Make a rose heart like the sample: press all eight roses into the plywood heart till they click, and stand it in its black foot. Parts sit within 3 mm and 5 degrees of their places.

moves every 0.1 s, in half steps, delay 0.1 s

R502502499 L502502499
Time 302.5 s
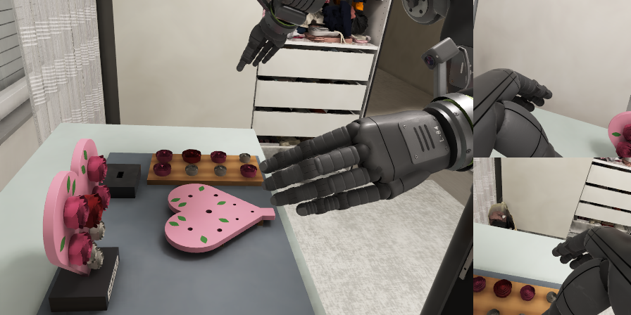C526 R509542438452588507514500599081t513490603i518589604m503590605r489590602l476588586e543450456 L520541323430561536562527574080t513510603i518411604m503411605r489410602l476412586e617574301

R502506499 L502506499
R502516499e507512502 L502516499e491514499
R504532499e507528502 L502534499e491530499
R504550499e504544501 L502550499e494546500
R502566499e497554499 L502564499e500552500
R502566499e499554498 L502564499e500554500
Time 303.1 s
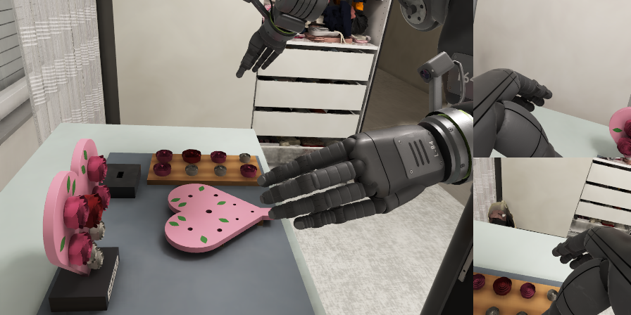C526 R509548438453588507514500599081t513490603i518589604m503590605r489590602l476588586e543457456 L520547323430561537562527574080t513510603i518411604m503411605r489410602l476412586e618580301

R503560501e503552501 L502562499e496554499
R502556499e505550503 L504558499e496554499
R502554499e507550502 L504556501e493552498
R502556499e505550503 L504556501e493552498
R502554499e507550502 L502554499e491552499
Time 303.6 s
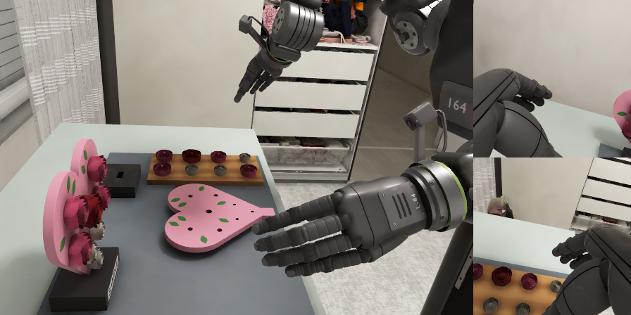C526 R509560438453588507514500599081t513490603i518589604m503590605r489590602l476588586e542469455 L520559323430561537562527574080t513510603i518411604m503411605r489410602l476412586e618591301

R502556499e507550502 L502556499e491552499
R502552499e509548503 L502552499e487552498
R504544501e517544507 L502544499e480550496
Re517528507 Le480534498
hold
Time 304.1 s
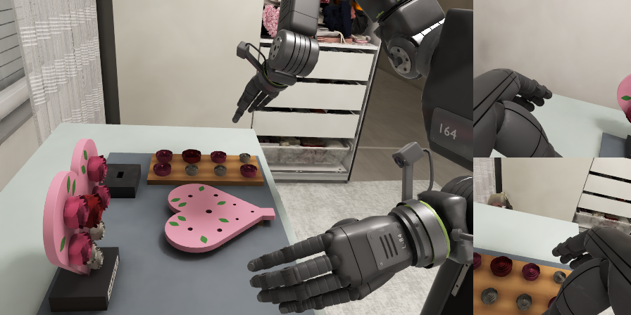C526 R509570438453588507514500599081t513490603i518589604m503590605r489590602l476588586e543479456 L520569323430561536562527574080t513510603i518411604m503411605r489410602l476412586e617602301

R502506499
hold
hold
R502502499
hold
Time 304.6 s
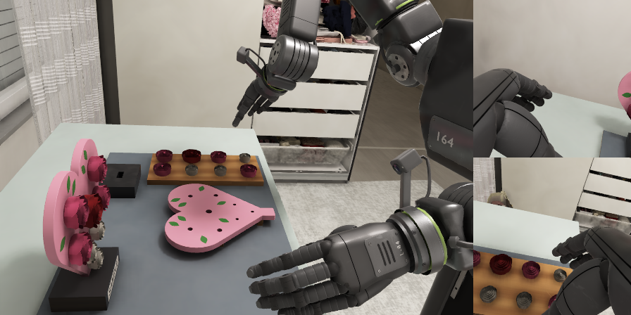C526 R509571438453588507514500599081t513490603i518589604m503590605r489590602l476588586e543479456 L520570323430561536562527574080t513510603i518411604m503411605r489410602l476412586e617603301

B499498499
B495490494
B489478486
B483466478
B478456471
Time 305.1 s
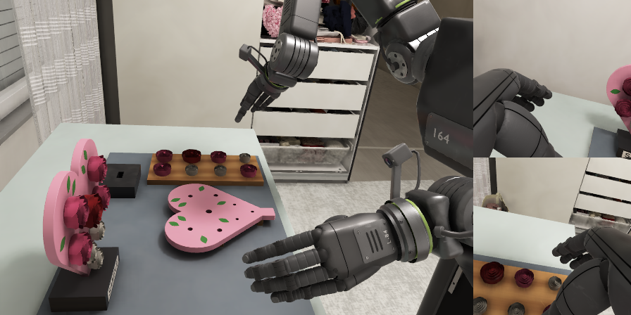C526 R512571451453588509518500598081t513490603i518589604m503590605r489590602l476588586e547479469 L518570335431561540565527571080t513510603i518411604m503411605r489410602l476412586e615603311

L502500510 B474450467
B472447465
B472448466
B474451468
B478458473
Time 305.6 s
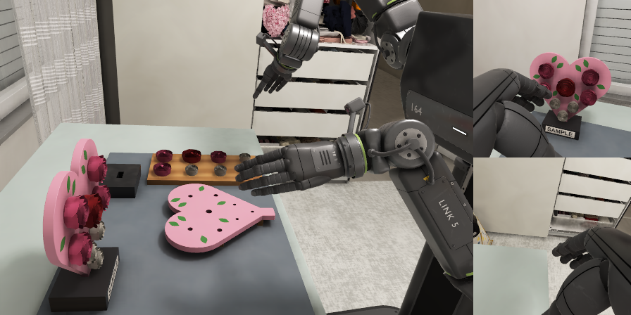C526 R526571498454588514530501595081t513490603i518589604m503590605r489590602l476588586e563479509 L518570383437561547573528562080t513510603i518411604m503411605r489410602l476412586e610603344

B484468479
B490481487
hold
hold
hold
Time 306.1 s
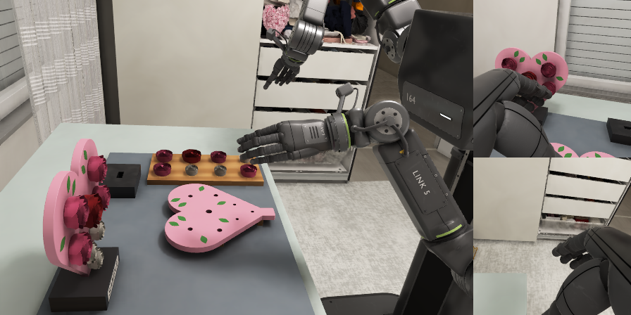C526 R532571512455588516534500594081t513490603i518589604m503590605r489590602l476588586e569479521 L519570396439561550576527559080t513510603i518411604m503411605r489410602l476412586e610603355

hold
hold
hold
hold
hold
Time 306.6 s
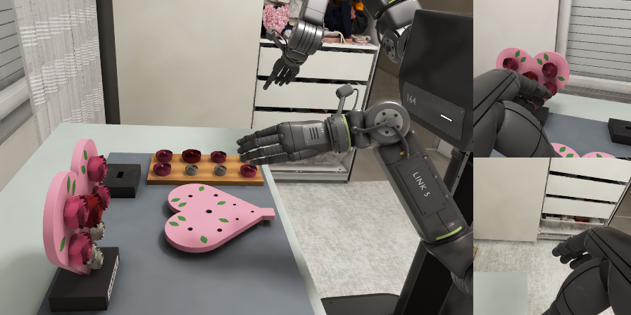C526 R532571512455588516534500594081t513490603i518589604m503590605r489590602l476588586e569479522 L519570397439561550576527559080t513510603i518411604m503411605r489410602l476412586e609603355

hold
Rr500498500
Ri501500500m501500500r500479500l501492504
Ri502500500r501453487l503466504
Rm502500500r502449465l506447487
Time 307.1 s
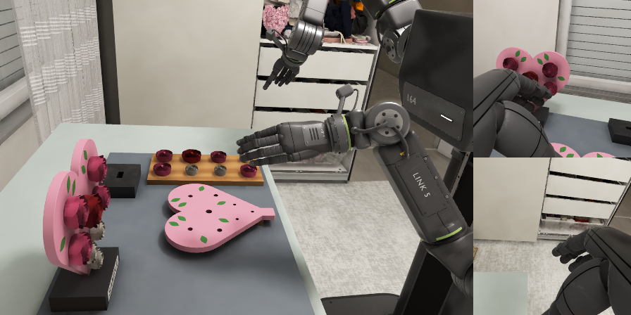C526 R532571512455588516534500594081t513490603i519589604m504590605r490569602l477578590e569479522 L519570397439561550576527559080t513510603i518411604m503411605r489410602l476412586e609603355

Rr502465454l505454465
Rr501488467l503476462
Rr501498485l500496475
Rr500500496l500500492
R502502499497504499500t500503501i500494501m500497500r500500498l500501496 L501502495
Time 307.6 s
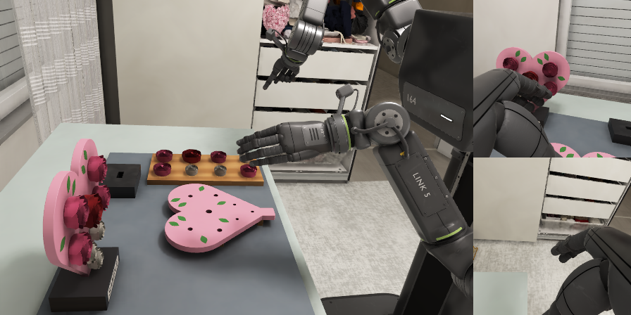C526 R532571512455588516534500594081t513489603i520589604m505590605r492534557l482532552e569479522 L519570397439561550576527559080t513510603i518411604m503411605r489410602l476412586e609603355

R501504495486516499500t500509501i500488501m500491500r500500498 L500502477500494500500
R499506491470530501500t500511501i500486501m500488500r500500499 L498502453500488500500
R498508485454546501500t500511500i500488500m500488500e532508539 L498502428500480500500
R496512481442558499500t500511500i500490500m500488500e537510544 L497502410500476500500
R496512477435564498500t500510500i500496500m500490500 L500502399500472500500
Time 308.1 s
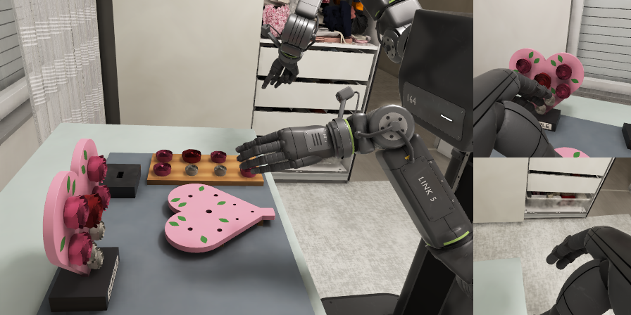C526 R531572510458590507554519582058t513503604i520572605m505575605r492534556l482533550e573481528 L518570387435561545570527566080t513510603i518411604m503411605r489410602l476412586e612602352

R494512473433568499500t500507500i500496500m500495500 L504502394500472500500
R493512472432570498500t500502500i500499500m500499500e534536559 L508502394500470500500e520490470
R491514473434570497500t500513499i500492499m500495499r500500499l501500499e532536551 L513502394498470501500e522490469
R490514471433570495500t500501500i500499500m500498500r500501500l501500500e530546552 L517502393498470501500e523490471
R489514469434570494500t500512499i500494500m500494499r500500499l500500499e532562560 L520502394500470500500e524492474
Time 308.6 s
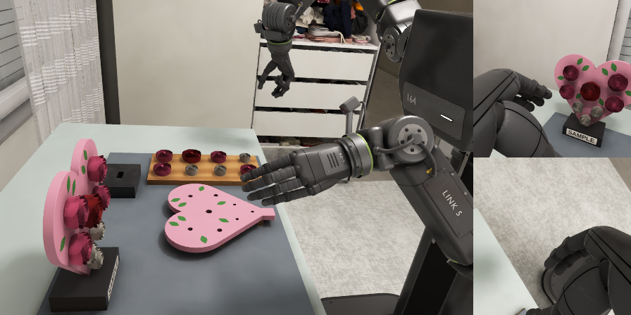C526 R529575503457589484584546530038t513515604i520565605m505567605r492534555l482533550e579489539 L519570365427561531556527578080t513510603i518411604m503411605r489410602l476412586e618601347

R488516470433572492500t500495500i500503500m500501500r500500501l500500501e531574563 L525500395500470500500
R485518470435572491500t500496500e530582561 L528502396500470500500
R483518466436572488500 L533502398498470501500
R481518463435570487500 L536502398498470501500
R479520459434570482500 L542502400500470500500
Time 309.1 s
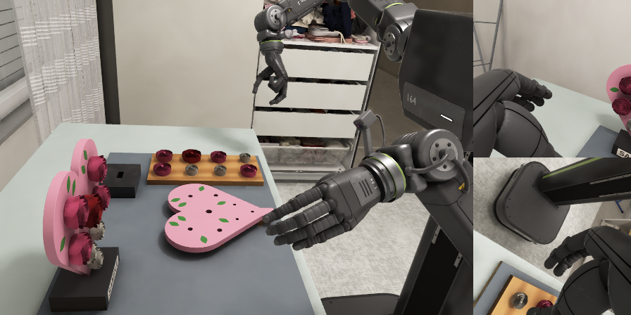C526 R526578496451581468585538465044t513511604i520568605m505568605r492534556l482533551e585505551 L524570343422561515539527588080t513510603i518411604m503410605r489410602l476412586e625599343

R474520459434570482500 L542502404500472500500
R472520456435570480500 L541504419500476500500e526492485
R471518454437570479500 L534502434500480500500e522492485
R472518451438570476500 L524502458
R472516451439572475500 L513502479499492498500
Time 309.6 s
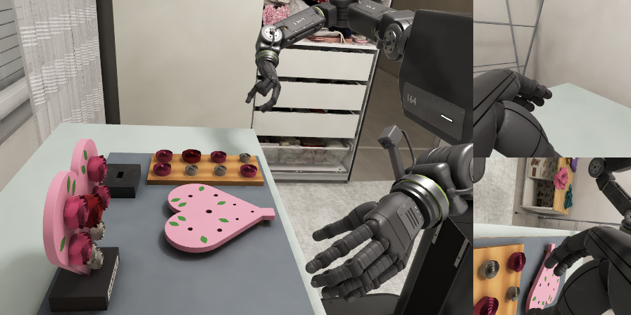C526 R520581487443572460557499418045t513511604i520568605m505568605r492534556l482533551e590524557 L531570327421561503525527593080t513510603i518411604m503410605r489410602l476412586e632598341

R472514451444574475500
R473512453447578473500
R474510455453580470500
R476508458458578467500
R480510465467570463500
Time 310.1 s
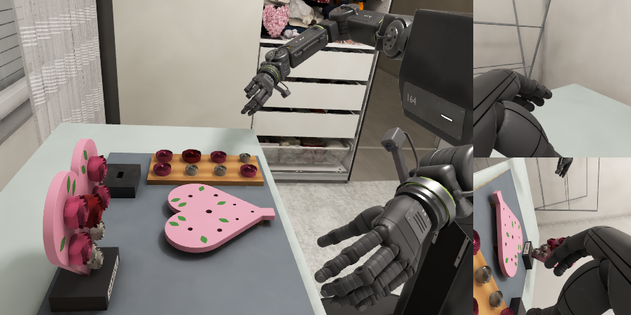C526 R514583478437570466504459409045t513511604i520568605m505568605r492534556l482533551e591533558 L532570326421561502523527593080t513510603i518411604m503410605r489410602l476412586e632598341

R484508468474560462500
R481506467475554461500e482540492
R470506460471552454500
R460508454468554445500
R451510447465552435500
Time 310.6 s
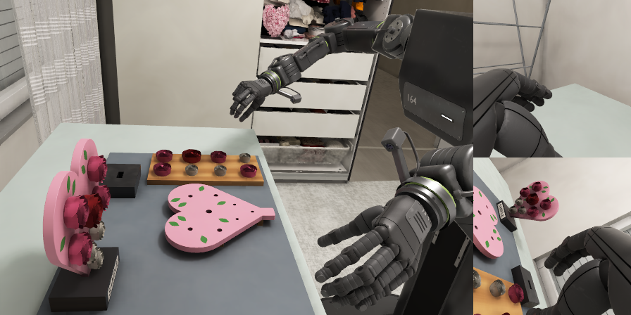C526 R508584471449582475454449428045t513511604i520568605m505568605r492534556l482533551e586544556 L532570326421561502523527593080t513510603i518411604m503410605r489410602l476412586e632598341

R447512443465548428500
R441510442464542421500
R441510442463538420500
R439508445462532418500
R442508451464528421500
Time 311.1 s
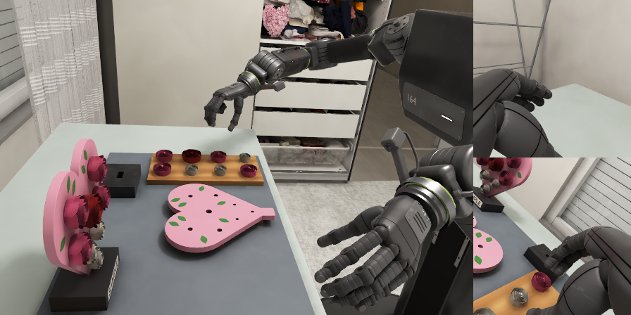C526 R497587460488592462413472459045t513511604i520568605m505568605r492534556l482533551e570557544 L531570326421561502523527593080t513510603i518411604m503410605r489410602l476412586e632598341

R450506457467520431500
R462504466474516446500
R478502478483510466500
hold
hold
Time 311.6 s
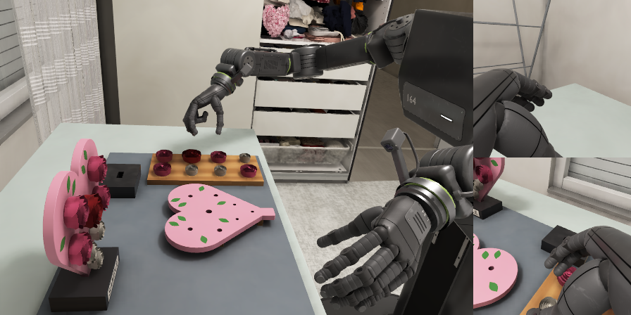C526 R490588453516583447404500472045t513511604i520568605m505568605r492534556l482533551e560561534 L531570326421561502523527593080t513510603i518411604m503410605r489410602l476412586e632598341

hold
hold
L502502499
hold
L503504498
R503502501
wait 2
